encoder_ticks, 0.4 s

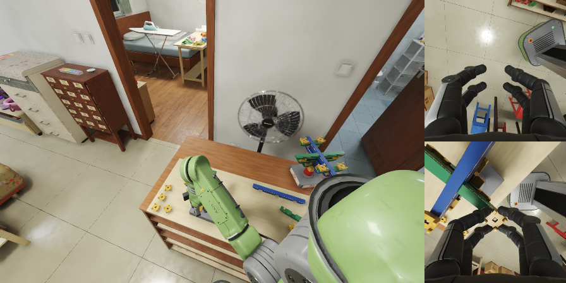R joints -14 -38 79 71 122 146 -44, 402 -113 1015, 0 2 -100, -100 1 0, 9, tips 19 -13 146, 18 12 146, -18 12 146, -18 -12 146. L joints 51 -23 80 57 63 -152 70, 328 499 1045, 0 0 -100, -55 -84 0, 31, tips 18 24 146, 18 -23 146, -18 -24 147, -18 24 146. Torso joints 834. Base. Head -25 45. Camera 106 -33 1684, 64 -30 -70, -42 -91 0
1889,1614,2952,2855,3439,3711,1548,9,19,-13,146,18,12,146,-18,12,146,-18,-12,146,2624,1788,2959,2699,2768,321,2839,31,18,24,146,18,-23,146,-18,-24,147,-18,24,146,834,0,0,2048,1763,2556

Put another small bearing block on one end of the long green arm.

1890,1614,2951,2855,3440,3710,1549,14,19,-17,146,18,15,146,-18,15,146,-18,-16,146,2624,1788,2959,2698,2768,321,2839,32,18,24,147,18,-23,146,-18,-24,147,-18,23,146,834,0,0,2048,1764,2556
